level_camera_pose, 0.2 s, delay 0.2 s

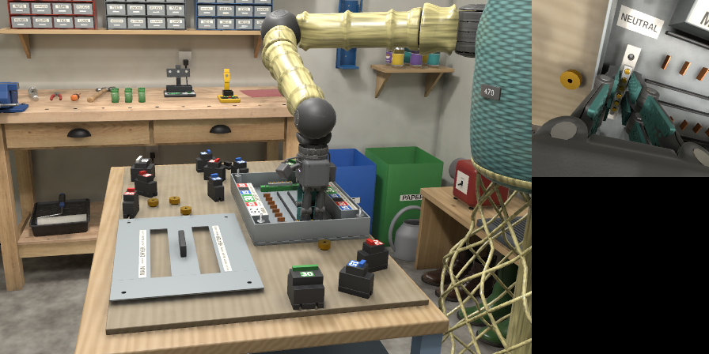R 106 478 1172, -1 100 0, -20 0 98, 15. Base. Camera 528, 1 31 95, 100 -2 0
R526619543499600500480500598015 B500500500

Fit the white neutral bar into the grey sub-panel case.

R526621543499600500480500598000
